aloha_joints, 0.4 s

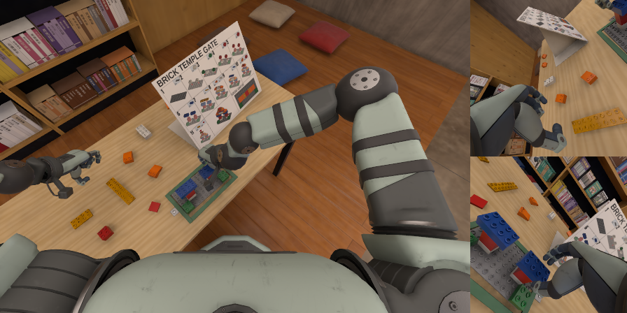R joints 98 6 62 110 39 31 -39, 404 82 817, -2 -1 -100, 72 70 -2, 41, tips 13 12 104, 20 65 106, 6 66 105, -8 36 48. L joints 151 43 -45 121 -30 3 -71, 366 428 858, 0 0 -100, -97 24 0, 29, tips 13 -11 91, 13 -69 92, 5 -36 63, -8 -34 55. Torso joints 708. Base. Head 0 62. Camera 117 2 1423, 47 0 -88, 0 -100 0
[2.639, 0.758, -0.780, 2.108, -0.521, 0.051, -1.248, 0.36, 0.013, -0.011, 0.091, 0.013, -0.069, 0.092, 0.005, -0.036, 0.063, -0.008, -0.034, 0.055, 1.713, 0.098, 1.074, 1.917, 0.687, 0.542, -0.673, 0.51, 0.013, 0.012, 0.104, 0.020, 0.065, 0.106, 0.006, 0.066, 0.105, -0.008, 0.036, 0.048, 0.708, 0.000, 0.000, 0.000, -0.001, 1.082]

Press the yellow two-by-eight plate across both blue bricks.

[2.479, 0.904, -0.675, 1.975, -0.546, -0.099, -1.521, 0.26, 0.013, -0.015, 0.090, 0.013, -0.065, 0.091, 0.005, -0.036, 0.061, -0.008, -0.034, 0.054, 1.815, 0.372, 1.066, 2.126, 0.744, 0.547, -0.627, 0.55, 0.013, 0.011, 0.104, 0.020, 0.068, 0.105, 0.005, 0.068, 0.105, -0.008, 0.034, 0.055, 0.708, 0.000, 0.000, 0.000, -0.001, 1.082]
